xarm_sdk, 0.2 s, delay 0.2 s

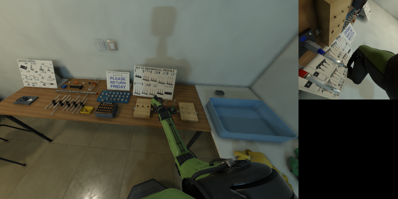R 677 -272 159, 77 -64 -7, 64 77 -1, 0, tips 11 40 106, 20 51 107, 7 45 63, -10 44 56. Base. Head -17 45. Camera 127 -22 737, 67 -20 -71, -29 -96 0
arm.set_servo_cartesian([677.3, -272.5, 159.0, -173.4, 85.7, 147.0])
arm.set_gripper_position(0)
arm.move_thumb(11.4, 39.8, 105.9)
arm.move_index(19.5, 50.5, 107.2)
arm.move_middle(6.7, 45.3, 62.9)
arm.move_ring(-10.5, 43.5, 56.2)
base.move(0.0, 0.0, 0.0)
head.move(-16.8, 45.3)

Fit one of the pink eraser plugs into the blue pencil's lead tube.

arm.set_servo_cartesian([676.8, -273.6, 161.9, -172.1, 85.6, 148.4])
arm.move_thumb(20.0, 47.5, 100.0)
arm.move_index(20.4, 46.7, 105.4)
arm.move_middle(6.7, 44.1, 66.0)
arm.move_ring(-10.4, 42.3, 58.3)
